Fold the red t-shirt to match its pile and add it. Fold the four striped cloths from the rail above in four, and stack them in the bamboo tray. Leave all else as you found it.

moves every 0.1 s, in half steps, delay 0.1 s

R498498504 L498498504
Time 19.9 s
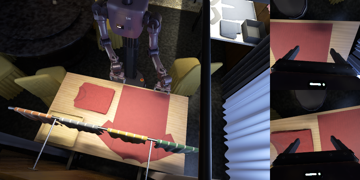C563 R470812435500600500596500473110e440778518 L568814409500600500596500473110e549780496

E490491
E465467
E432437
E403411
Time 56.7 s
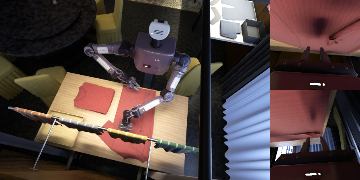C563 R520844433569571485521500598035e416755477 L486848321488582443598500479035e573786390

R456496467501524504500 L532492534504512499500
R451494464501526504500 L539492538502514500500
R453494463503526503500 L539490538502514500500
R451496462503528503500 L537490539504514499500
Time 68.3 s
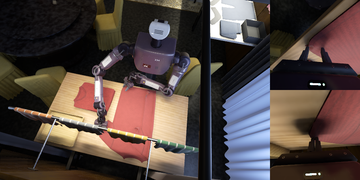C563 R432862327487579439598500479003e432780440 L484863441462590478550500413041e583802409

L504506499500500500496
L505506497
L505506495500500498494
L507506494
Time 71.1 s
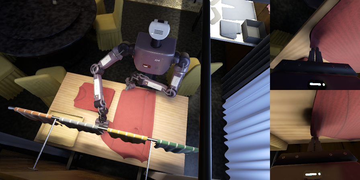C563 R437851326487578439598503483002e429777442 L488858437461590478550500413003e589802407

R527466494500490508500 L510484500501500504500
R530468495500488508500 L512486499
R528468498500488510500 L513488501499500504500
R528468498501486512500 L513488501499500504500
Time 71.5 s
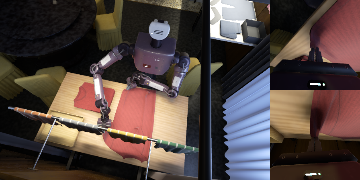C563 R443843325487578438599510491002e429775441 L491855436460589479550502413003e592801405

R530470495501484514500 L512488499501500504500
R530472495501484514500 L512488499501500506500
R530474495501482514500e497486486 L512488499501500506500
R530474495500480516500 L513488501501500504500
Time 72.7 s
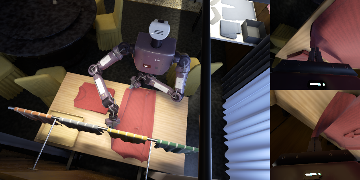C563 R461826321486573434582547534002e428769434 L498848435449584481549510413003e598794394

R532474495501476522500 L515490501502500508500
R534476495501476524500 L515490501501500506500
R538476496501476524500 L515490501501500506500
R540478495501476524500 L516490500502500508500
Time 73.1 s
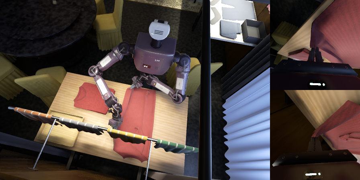C563 R468821320485571432564560548002e429767429 L500846435444581482548514414003e598789387

R539480493501476524500 L516492500502500508500
R540486495501476524500 L516494500502500508500
R542492495501476524500 L516496500502500508500
R541498493501478524500e518488469 L518498500502500508500
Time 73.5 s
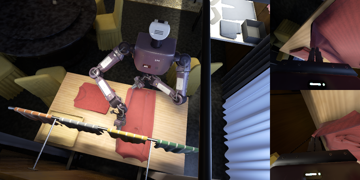C563 R477818318485570430542569559002e431765424 L504844435440578483547518414003e597782381

R541506493502478526500e517486467 L518502500500500508500
R540512495502476526500 L516504500500500508500
R538514496501476524500 L516504500501500506500
R536516496501478524500 L517506502501500506500e496488493
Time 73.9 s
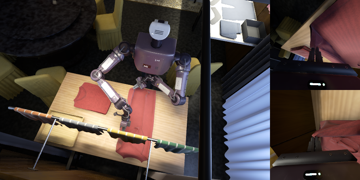C563 R485820316485568428516574566002e435763418 L507845434435574484546521414003e592775376

R534518497501478524500 L515506501502500508500e502496498
R536520496502478526500 L515506501502500508500e511504502
R534520495501478524500 L515508501502500508500e531518510
R530520495501480524500 L515508501501500506500e547528516
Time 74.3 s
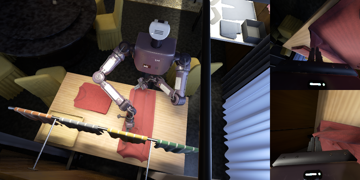C563 R493824315484566426490573567002e439761412 L510846434431571485545525414003e591774376

R528520496501480524495 L515508501499500506500e546524514
R530522497501480522500 L512508499500500508500e538516512
R528522498501482522500 L512508499502500508500e533510511
R526520498501482522500 L511506502501500506500e533510509
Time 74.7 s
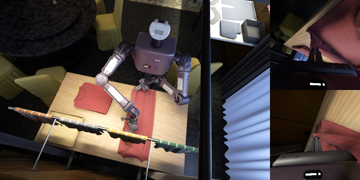C563 R499830313484563424466569565002e444759407 L513848433428568485544528415003e600779379

R526520496501482522500 L511506502501500506500e529508510
R528522496502484520500 L513508501501500506500e528506508
R528520496502484520500 L513508501501500506500e528504508
R524520499502486518500 L511506502e524504509
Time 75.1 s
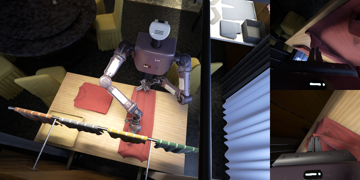C563 R505835312484562423448561560002e451758402 L515850433425564486542531415003e606782382

R515510501500492510500 L506502501500500502500e515500505
R505504503
hold
hold
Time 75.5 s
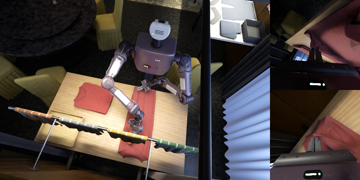C563 R508837312483561422441557557002e455758400 L516851433424563486542532415003e610782383

hold
R500498502
L501500504
L499502504
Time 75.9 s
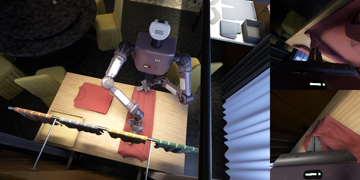C563 R508837312483561423441557557002e455758400 L516851433424563486542532415003e610782383

hold
hold
hold
hold
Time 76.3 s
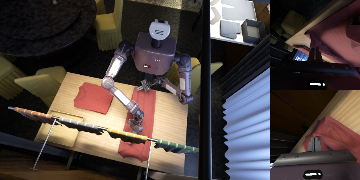C563 R508837312483561423441557557002e455758400 L516851433424563486542532415003e610783383

hold
R507512505500494508500 L513502501500500502500e524500507
R516526507500488516500 L523506501501500504500e545504517
R528530504500486518500 L523508501501500506500e540504516
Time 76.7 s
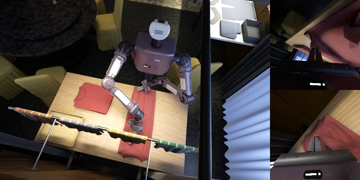C563 R508840312483560422437554555002e456758399 L518852433423563486542532415003e612783384

R533530499502488518500 L517510502501500506500e530502514
R532532497501490514500 L513512501e525502513
R528536498501490512500 L513514501500500502500e523502511
R524538497500492510500 L510514500501500504500e521502512
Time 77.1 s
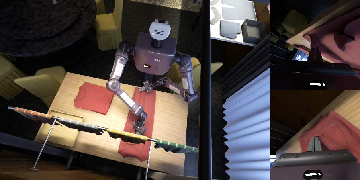C563 R516847311483559421426545550002e465760396 L521854433421560487541534415003e619784388

R522540497502494508500 L509516502e519502512
R520542500501496504500 L509518502e517502513
R516540500500498502500 L506516501e515502511
R509524502
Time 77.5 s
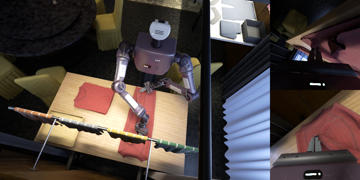C563 R520857310483559421422541547002e475765396 L523858433420559487540535416003e623785391

L500502502
R497500503
hold
R498498502
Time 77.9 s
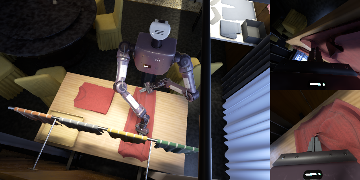C563 R521859310483559421422540547002e478767397 L524859432421559487540535416003e624785392

hold
R498496502
R497496503
hold
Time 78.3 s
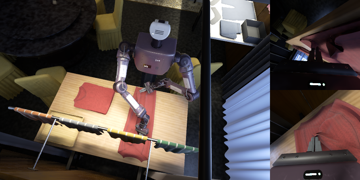C563 R521859310483559421422540547002e478767397 L524859432421559487540535416003e624785392

hold
hold
R502496502500500500522 L502498502498500500525e509498504
R502494502 L505496503e516498509
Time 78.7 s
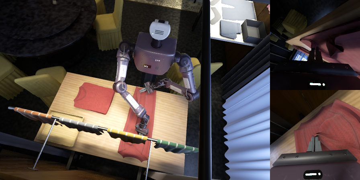C563 R521859310483559421422540547002e478767396 L524859432420559487540535415003e624785392

R504494501 L505496503e518498508
R504494501 L505496503e520496508
R505496503 L507498503e520496508
R507494503 L507496503e521496510
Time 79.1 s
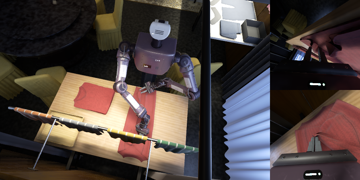C563 R522858310483559421422540547003e478767396 L525858433420559487540535415028e628785394

R514486509 L515492503e532490513
R520478514 L523486503e543484519
R520476516 L528484504e547482520
R520474518498500500506 L527482502500500500504e548480522
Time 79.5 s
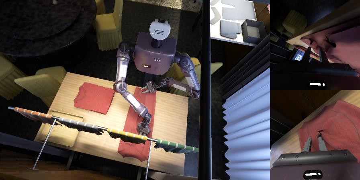C563 R526855312483559421421540547024e478766396 L529856433420559487540535415028e635784398

R512468526 L529478502e550472522
R503464534500500500506 L530472497500500500508e550466524
R500460537 L530472497e550464524
R500462535 L528474498e546464525
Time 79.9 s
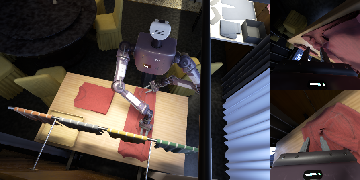C563 R528848318483559421421540547036e475764396 L536851432421559487540535415036e646778403

R500476520 L516482500
R500492508
L500500500
hold
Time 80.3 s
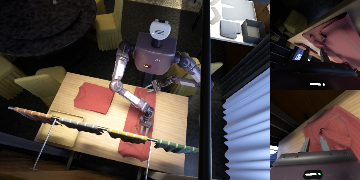C563 R529844322483559421421540547036e470763396 L540848432420559487540535415036e652773407

hold
R498498502
L497500505
hold
